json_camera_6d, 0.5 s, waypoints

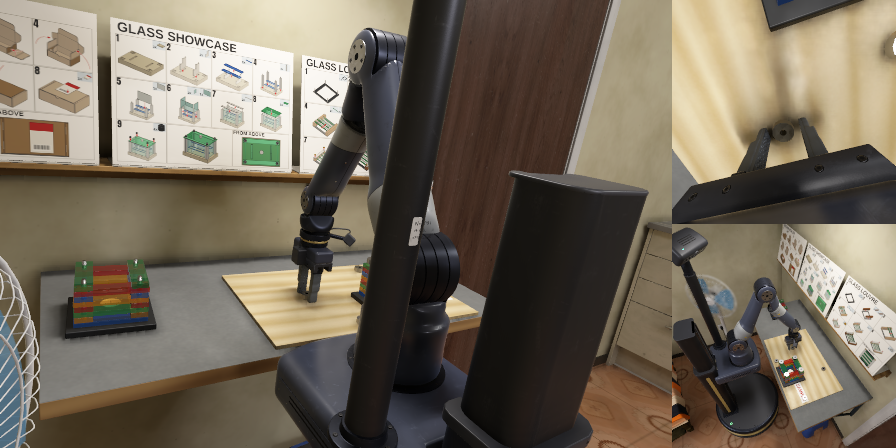R -68 161 1070, -14 96 26, 51 29 -81, 43. Base. Camera 463, 14 -96 -26
{"arm": {"position": [-0.068, 0.161, 1.070], "rotation": [0.847, -0.020, 0.532, 0.513, 0.295, -0.806], "gripper": 0.043}, "base": [0.000, 0.000, 0.000]}

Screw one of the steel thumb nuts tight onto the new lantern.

{"arm": {"position": [-0.069, 0.161, 1.071], "rotation": [0.847, -0.020, 0.532, 0.513, 0.295, -0.806], "gripper": 0.018}, "base": [0.000, 0.000, 0.000]}
